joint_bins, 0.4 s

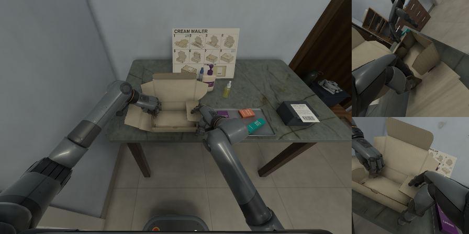R joints -5 14 -25 125 2 -59 33, 526 -91 828, 26 35 -90, 96 3 29, 96, tips 17 -11 122, 28 94 126, 6 107 124, -18 106 121. L joints 31 33 -24 91 75 -71 -66, 611 111 788, 26 -13 -96, 2 99 -13, 0, tips 17 -37 122, 24 -49 123, 6 -51 124, -13 -54 120. Torso joints 582. Base. Head 0 50. Camera 125 0 1333, 65 0 -76, 0 -100 0

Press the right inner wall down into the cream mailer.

117 136 150 127 200 164 120 255 128 128 128 129 136 126 128 128 128 128 128 128 128 128 128 127 128 128 128 0 128 128 128 128 128 128 128 128 128 128 128 128 128 128 128 128 128 128
